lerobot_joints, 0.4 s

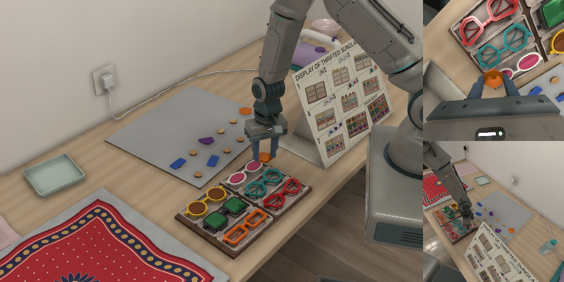R joints 5 43 -11 125 31 15 13, 444 -103 853, 0 0 -100, 84 55 0, 43. Torso joints 601. Base. Camera 284 1004 1719, 22 -78 -59, -97 -26 -2
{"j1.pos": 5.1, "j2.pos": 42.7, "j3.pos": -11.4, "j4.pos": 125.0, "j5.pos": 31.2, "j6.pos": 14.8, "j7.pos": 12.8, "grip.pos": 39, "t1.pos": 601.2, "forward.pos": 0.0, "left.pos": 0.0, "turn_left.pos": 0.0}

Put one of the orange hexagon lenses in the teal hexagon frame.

{"j1.pos": 4.9, "j2.pos": 42.7, "j3.pos": -7.0, "j4.pos": 130.7, "j5.pos": 34.0, "j6.pos": 8.6, "j7.pos": 13.7, "grip.pos": 30, "t1.pos": 601.2, "forward.pos": 0.0, "left.pos": 0.0, "turn_left.pos": 0.0}
